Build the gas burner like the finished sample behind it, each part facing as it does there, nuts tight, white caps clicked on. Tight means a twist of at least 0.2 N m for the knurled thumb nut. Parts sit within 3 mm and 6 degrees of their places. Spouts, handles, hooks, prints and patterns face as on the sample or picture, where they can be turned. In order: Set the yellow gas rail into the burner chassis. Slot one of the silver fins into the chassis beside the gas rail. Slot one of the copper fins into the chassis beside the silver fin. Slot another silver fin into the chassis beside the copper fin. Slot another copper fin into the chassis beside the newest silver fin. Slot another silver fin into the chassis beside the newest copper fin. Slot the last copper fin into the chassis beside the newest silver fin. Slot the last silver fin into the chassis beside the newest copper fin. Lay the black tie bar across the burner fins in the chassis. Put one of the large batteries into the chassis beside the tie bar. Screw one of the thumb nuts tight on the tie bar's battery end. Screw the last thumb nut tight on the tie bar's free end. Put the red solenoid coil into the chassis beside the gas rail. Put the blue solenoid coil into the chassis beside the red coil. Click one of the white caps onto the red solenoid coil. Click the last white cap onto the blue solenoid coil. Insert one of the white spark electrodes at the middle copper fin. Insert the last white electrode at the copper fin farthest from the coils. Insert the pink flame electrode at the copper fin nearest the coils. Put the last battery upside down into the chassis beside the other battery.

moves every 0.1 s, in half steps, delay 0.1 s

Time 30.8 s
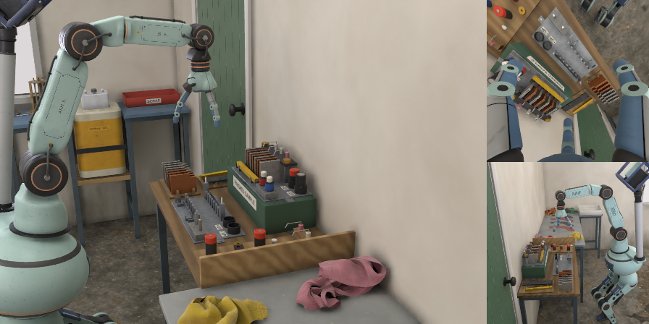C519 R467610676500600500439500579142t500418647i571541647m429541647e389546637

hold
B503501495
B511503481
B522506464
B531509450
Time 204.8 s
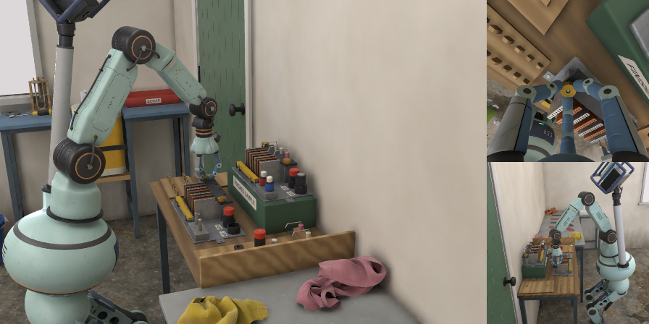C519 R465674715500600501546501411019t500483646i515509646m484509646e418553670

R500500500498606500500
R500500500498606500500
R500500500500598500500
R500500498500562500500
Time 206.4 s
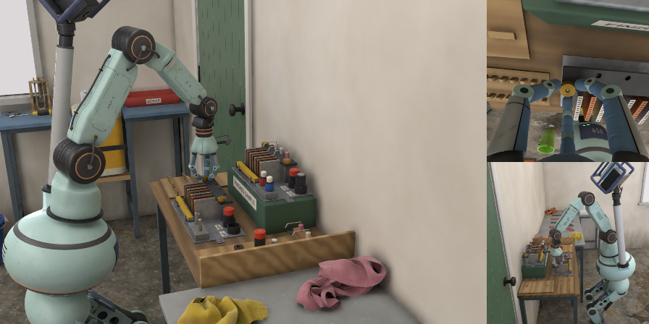C519 R465673715500600501500501400027t500478647i518511646m481510646e418553670

R500500500502388500500i501500500
R500500500502386500500m499501500
R500500500500386500500t500499500
R500500500500384500500
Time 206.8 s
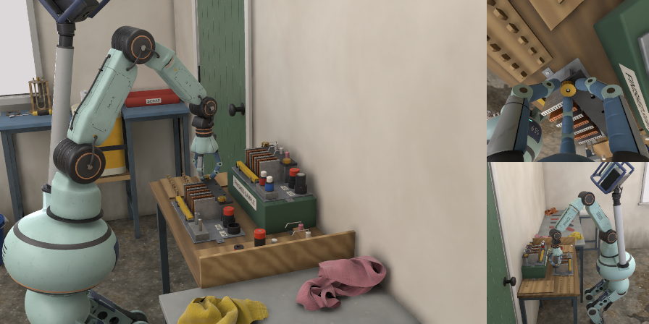C519 R465673715500600501576501435028t500478647i519511646m481511646e418553669

R500500500500386500500
R500500500500388500500
R500500502502386500500
R500500500502384500500
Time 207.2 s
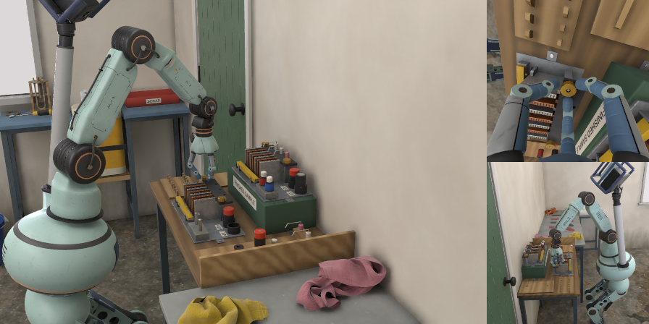C519 R465673715500600500599500516030t500477647i520511646m480511646e418553670

R502500500500386500500
R502500500500388500500
R500500500500386500500
R498500500500386500500
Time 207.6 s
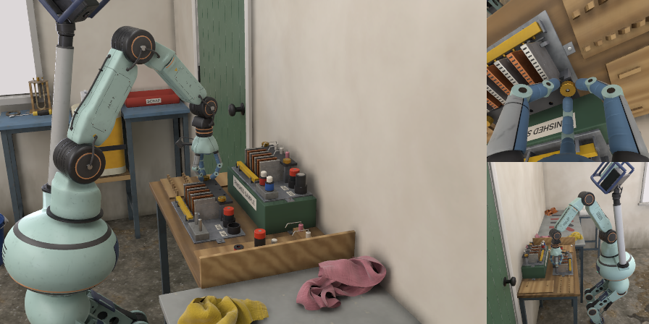C519 R465673715500600501551499586030t500477647i520511646m480511646e418553670

R500500500500384500500
R500500500500386500500
R500500500500386500500
R500500500502386500500
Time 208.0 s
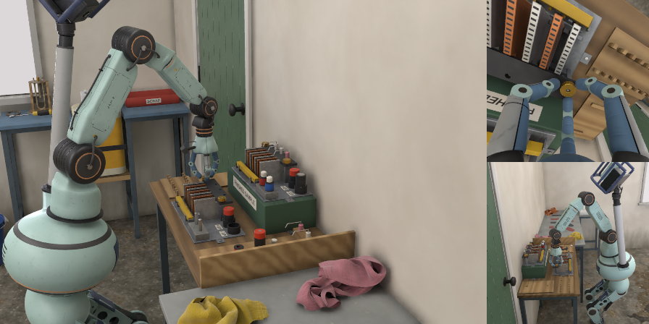C519 R465673715500600500466499594030t500477647i520511646m480511646e418553670

R500500500502386500500
R500500500500386498500
R500500500500386498500
R500500500500386500500
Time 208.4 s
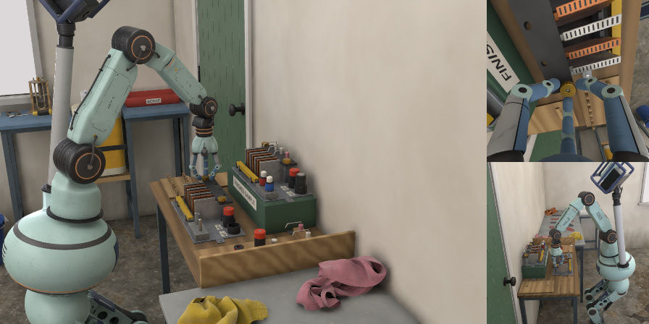C519 R465673715500600501406500535030t500477647i520511646m480511646e418553670

R500502500500388500500
R500504500500394500500
R500502500500432500500
R500500500
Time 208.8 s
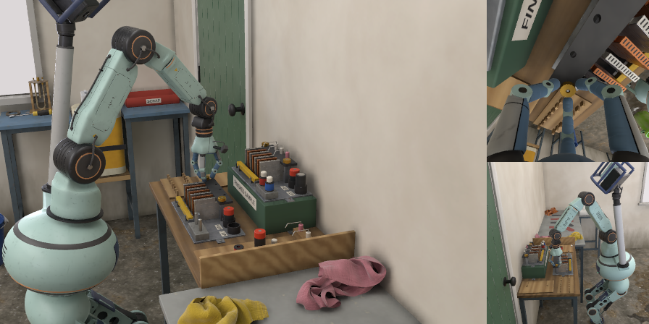C519 R465674715500600500412500453030t500477647i520511646m480511646e418553670

hold
hold
R500500500500502500500t500506500i496498500m504498500
R500500500500506500500
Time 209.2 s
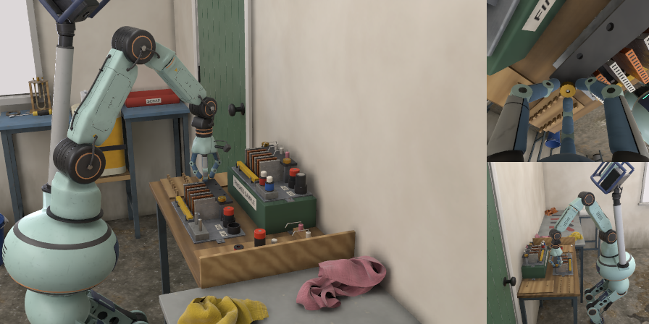C519 R465674715500600500417500445029t500477647i520511646m480511646e418553670

R500500500500510500500t500506500i496498500m504498500
R500500500500514500500t500501500i499500500m504498500
R500500500500528500500t500503499i497498499m502499499
R500500500500546500500t500507496i492495496m507495496
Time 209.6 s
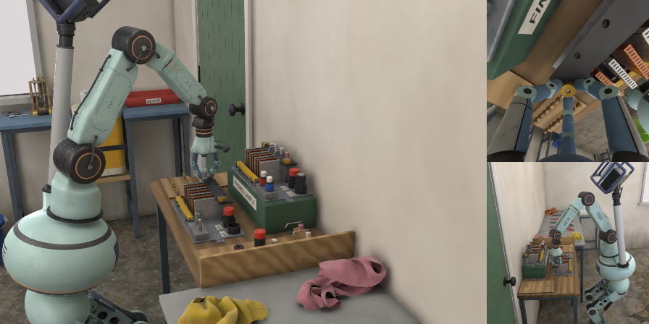C519 R465673715500600500412500453022t500481648i517510647m484510647e418553670

R500502500500574500500t500510496i489494495m509493495
R500500500500594500500t500509496
R500500500500602500500t500509496i490494495
R500500500500606500500t500510495i489493494m510492494
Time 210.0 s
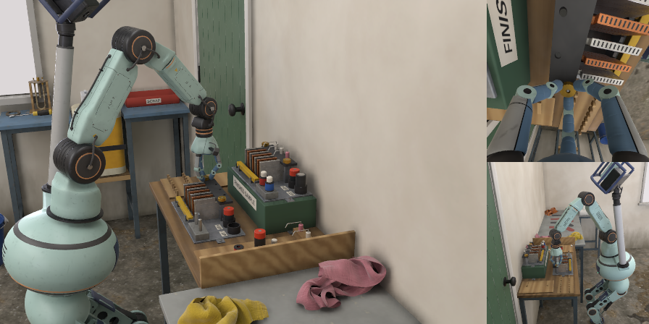C519 R465674715500600501401500511020t500482647i516509646m485510646e418553670

R500500500500606500500t500511495i488493494m511491494
R500500500500606500500t500512495i487492493m511491493
R500500500500604500500
R500500500500606502500
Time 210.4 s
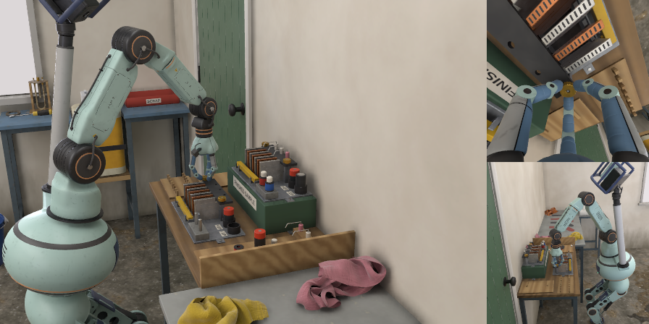C519 R465674715500600501439500579019t500483647i515509646m485510646e418553670

R500500500500606502500
R500500500500604500500
R500500500500608500500
R500500500500606500500
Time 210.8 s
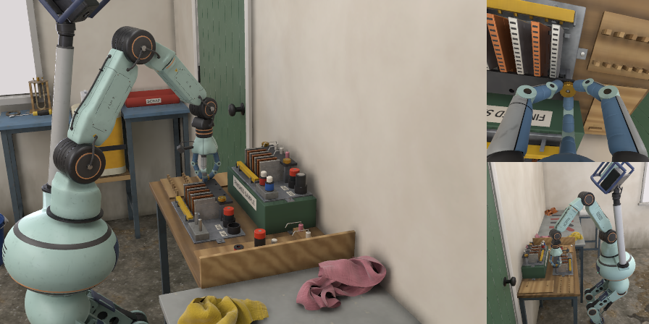C519 R465674715500600501515499599019t500483647i515509646m485510646e419553670

R500500500500604500500
R500500500500606500500m510490494
R500500500500608500500
R500500500500606502500
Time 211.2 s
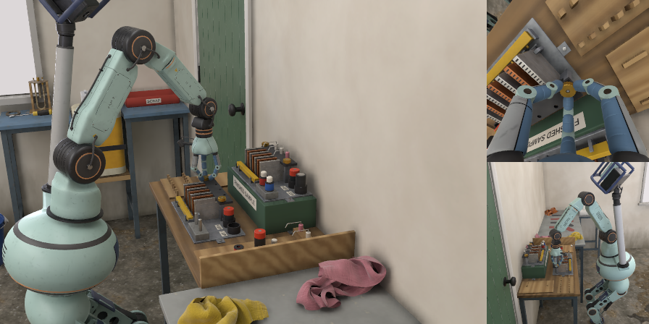C519 R465674715500600501581499558019t500483647i515509646m485510646e418553670

R500500500500606502500
R500500500500604500500
R500500500500604500500
R500500500500606500500
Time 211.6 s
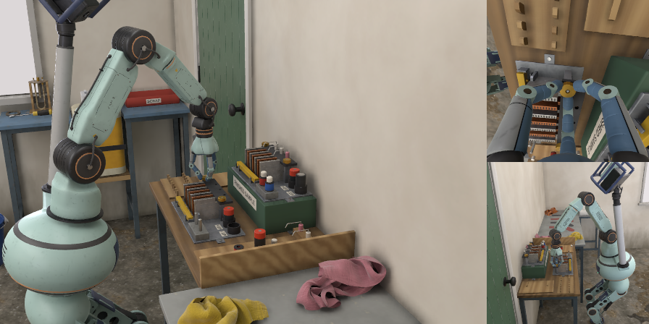C519 R465674715500600501598500482019t500483647i515509646m485509646e419553670

R500500500498608500500
R500500500498606500500
R500500500500606500500
R500500500500604500500
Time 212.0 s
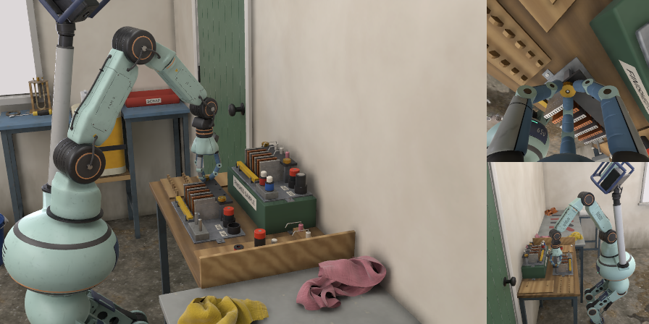C519 R465674715500600500555501416019t500483647i515509646m485509646e419553670

R500500500500606500500
R500500500500604500500
R500500500500606500500
R500500500498600500500i489491494m510490494
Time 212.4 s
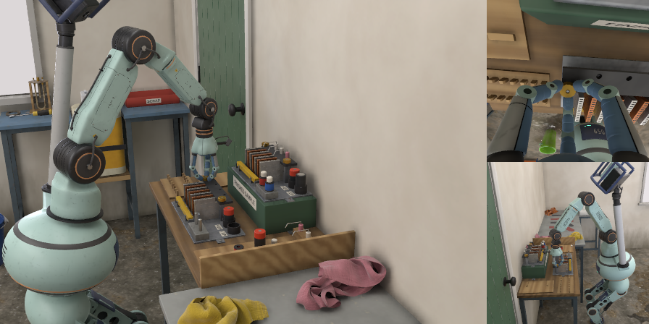C519 R465674715500600501478501402019t500483647i515509646m485509646e419553670

R500500500498562500500
R500500500500522500500
Rt500510495i491493495m508491495
Rt500509496i493494496m506492496
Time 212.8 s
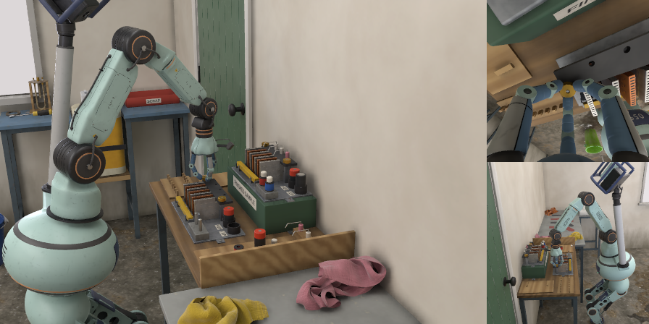C519 R465674715500600501443501418019t500482647i515509646m484509646e419553670

Rt500507497i495495497m505494497
R500500500500496500500t500502499i498498499m502498499
R500500500500490500500t500499500i501500500m499501500
R500500500500472500500t500497500i503501500m498502500
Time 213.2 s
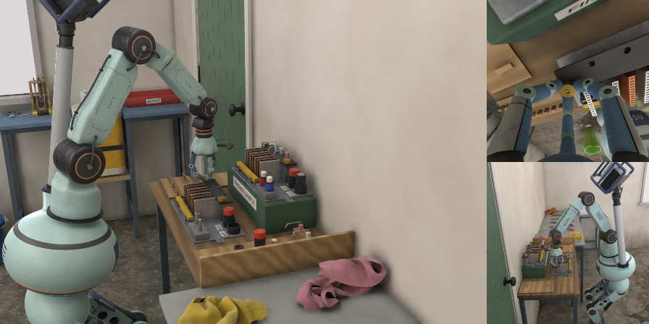C519 R465674715500600501445501416021t500481647i516509646m484509646e419553670

R500500500500450500500t500496500i503502500m497502500
R500498500500422500500
R500498500500398500500i501501500m499500500
R500498500500388500500i501500500m499500500
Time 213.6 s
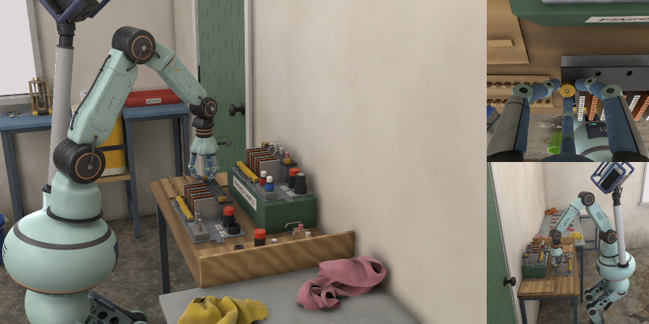C519 R465674715500600501490501401028t500477647i519511646m481511646e419553670

R500500500500388500500i501500500
R500500502502384500500
R500500500502386500500
R500500500500386500500
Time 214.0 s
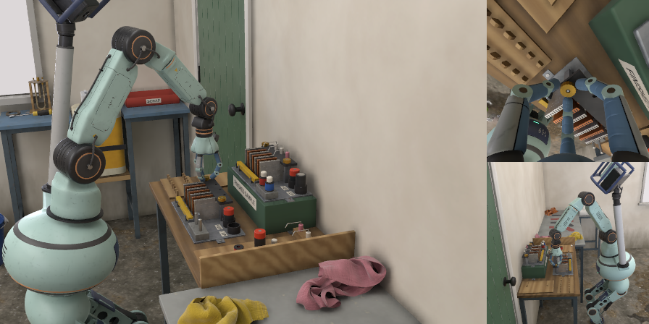C519 R465674715500600501569501428029t500477647i520511646m480511646e418553670

R500500500500386500500
R500500500500384500500
R500500500500386500500
R500500500500386500500
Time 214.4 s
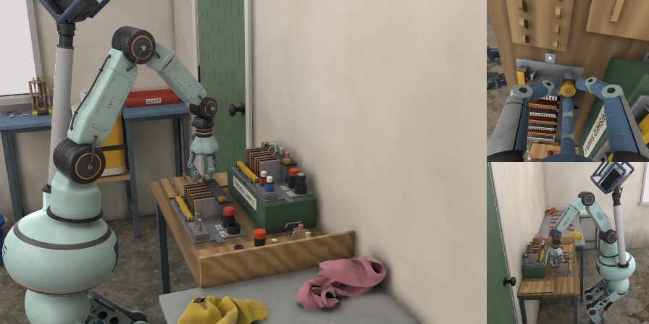C519 R465673715500600500600500507029t500477647i520511646m480511646e418553670

R500500500502388500500
R500500500502386500500
R500500500500386500500
R500500500500388500500
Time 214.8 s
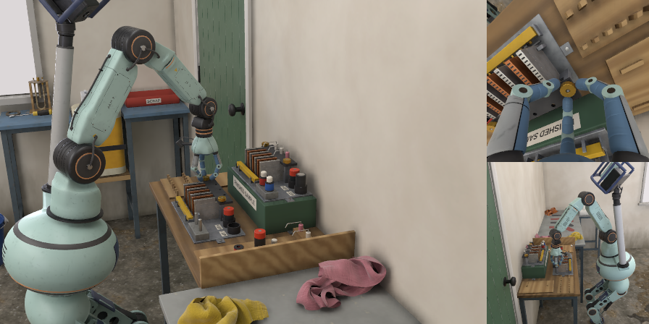C519 R465674715500600501559499580029t500477647i520511646m480511646e418553670

R500500500500386500500
R500500500500386500500
R500500500500386500500
R500500500500384500500
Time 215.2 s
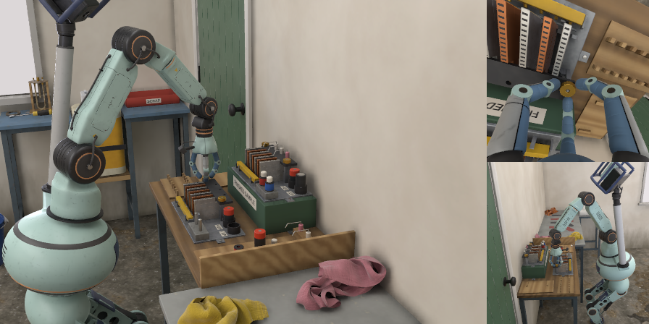C519 R465673715499600501478499598029t500477647i520511646m480511646e418553670

R500500500500384498500
R500500500502384500500
R500500500502384500500
R500500500500386500500
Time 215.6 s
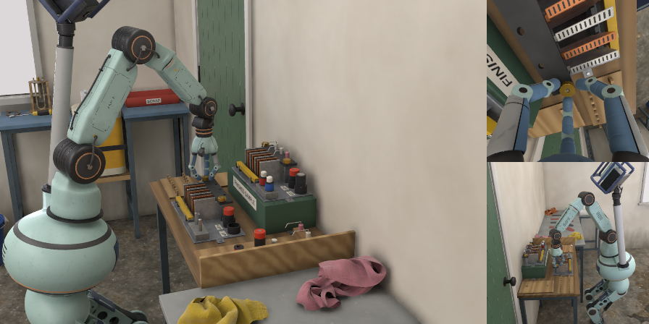C519 R465673715500600501411499546029t500477647i520511646m480511646e418553670

R500500500500386500500
R500502500500386500500
R500504500502394500500
R500504500502434500500
